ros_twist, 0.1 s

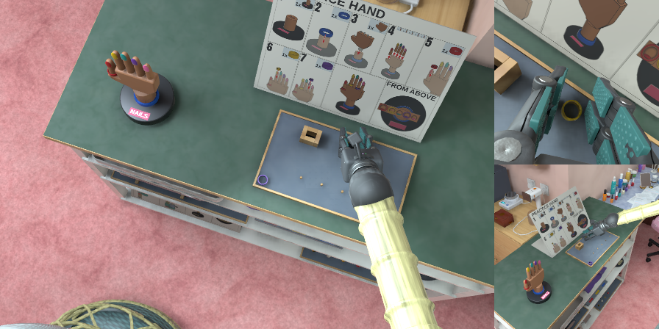R 875 -277 39, 61 36 -70, 52 -85 1, 33. Camera 387 -281 1343, 23 14 -96, 51 -86 0

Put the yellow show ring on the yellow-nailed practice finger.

twist: {linear: {x: 0.001, y: -0.007, z: 0.000}, angular: {x: 0.00, y: 0.00, z: 0.00}}
gripper: {position: 0.019}
